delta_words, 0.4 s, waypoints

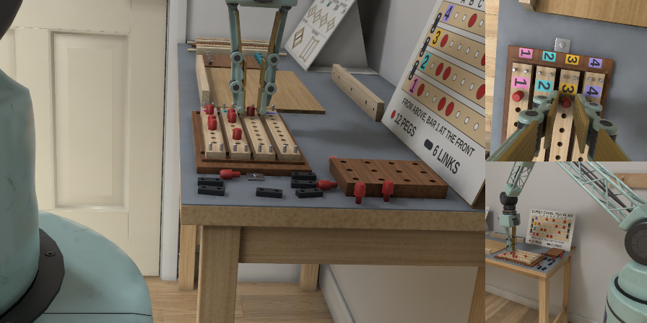R 33 271 1157, 0 100 0, 100 0 9, 24. Camera 327, 2 32 95, 100 -6 0

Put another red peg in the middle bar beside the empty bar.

R right 17 up 21 near 38
